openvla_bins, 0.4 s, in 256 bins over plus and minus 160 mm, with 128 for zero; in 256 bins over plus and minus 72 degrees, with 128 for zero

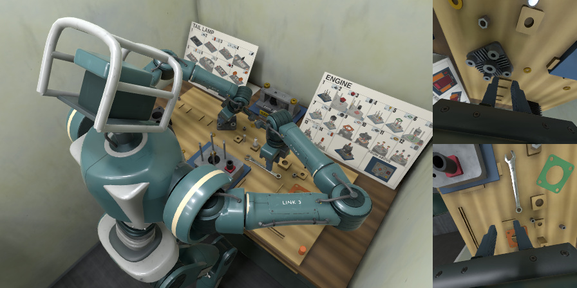R 198 68 967, 6 64 76, 66 -60 45, 34. L 33 -111 1210, -32 32 89, -66 61 -45, 25. Base. Camera 947, -7 -64 -77

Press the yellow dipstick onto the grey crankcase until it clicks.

213 144 122 128 128 128 79 128 128 128 128 128 128 59 128 128 128
